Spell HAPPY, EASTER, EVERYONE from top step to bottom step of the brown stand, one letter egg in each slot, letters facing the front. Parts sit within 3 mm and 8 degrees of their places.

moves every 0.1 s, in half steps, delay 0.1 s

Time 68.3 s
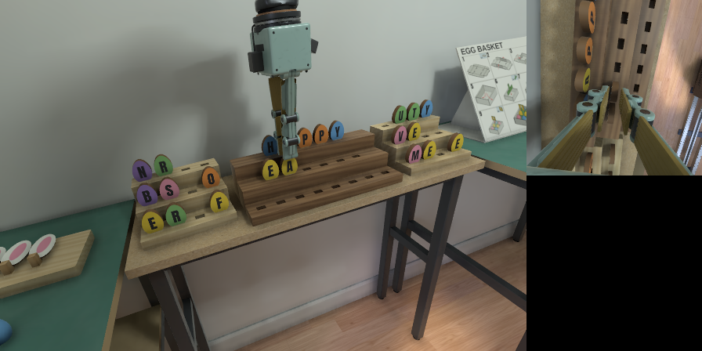C526 R506552392500600500531500405021e537392308

R437456488
R412466483500498500500
R401468478500496500500
R395474477
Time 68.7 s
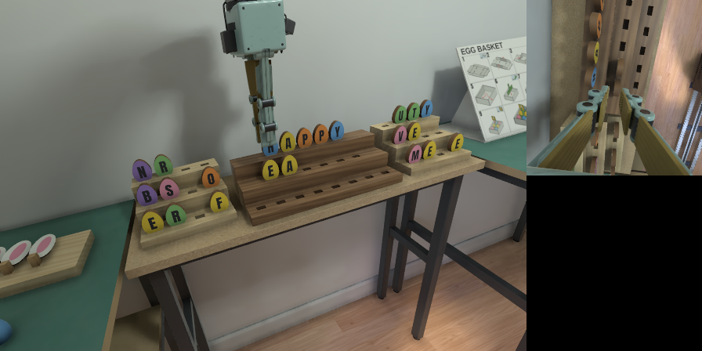C526 R492543389500600500532500405021e532388302

R392480478
R392486478499496502500
R392486478
R391488479499496502500
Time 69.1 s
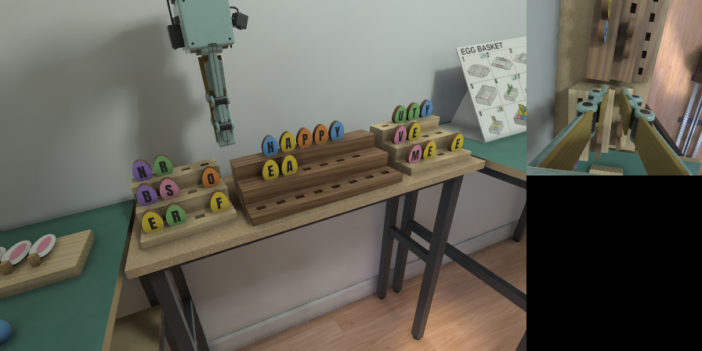C526 R470539385501600500534500406021e520390298

R392494478
R398502479499496502500
R409506481
R426510484501498503500
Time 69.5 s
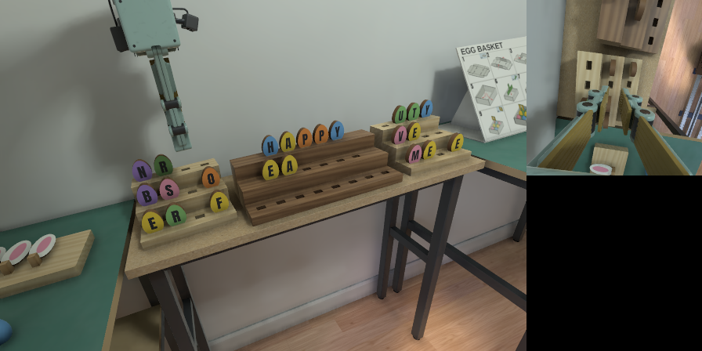C526 R449537380501600500536499407021e507395295

R444518488
R469518493
R485516498
R496510500
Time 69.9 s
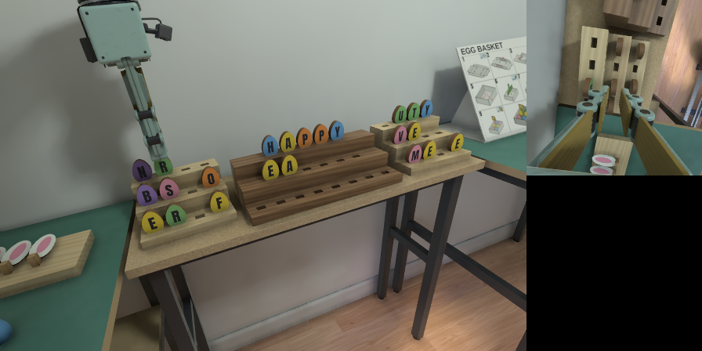C526 R439540378501600500537500407021e500400294

hold
hold
hold
hold
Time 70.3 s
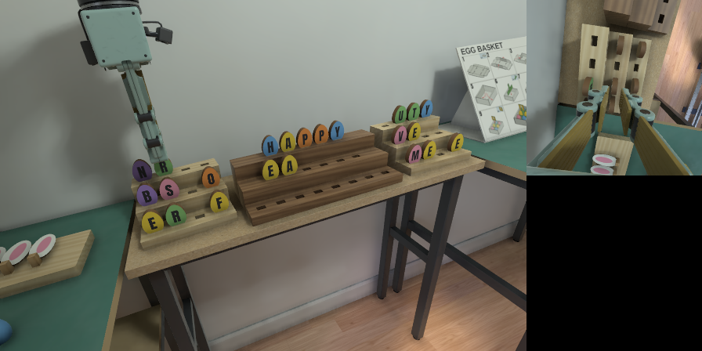C526 R438541378500600500537500407021e500400295

R500510500
R500520500
R500542500500498500500
R500554500
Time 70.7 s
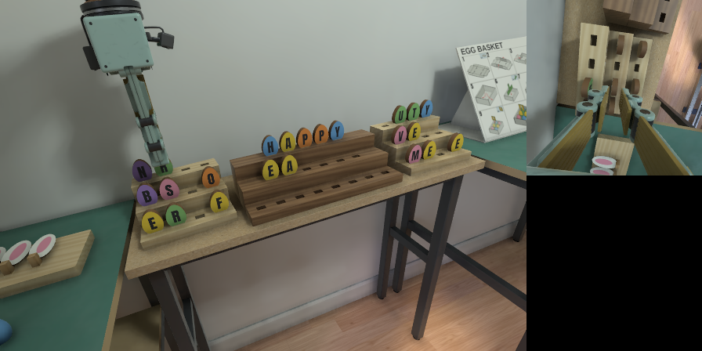C526 R438544378500600500537500407021e500401295

R500558500
R500552500
R500538500
R500524500
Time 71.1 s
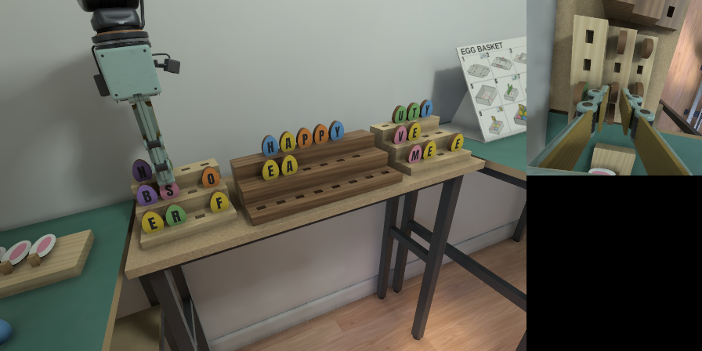C526 R438554378500600500537500407021e498407298

hold
R500502500
hold
R500502500500500500479
hold
